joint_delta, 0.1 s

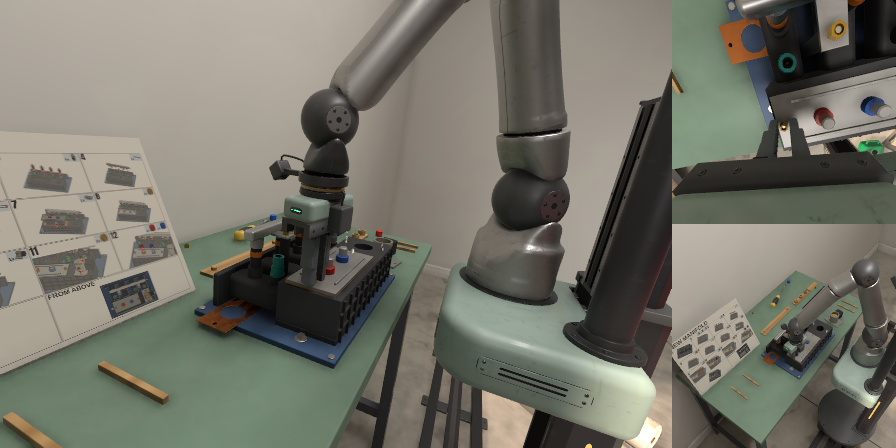R joints -35 15 5 130 -3 35 51, 325 237 108, 0 -1 -100, -15 -99 1, 15. Torso joints 544. Base. Camera 135 655 311, 35 -90 -26, -91 -39 12

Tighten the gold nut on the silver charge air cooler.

R554502558501478499232500 B500500500
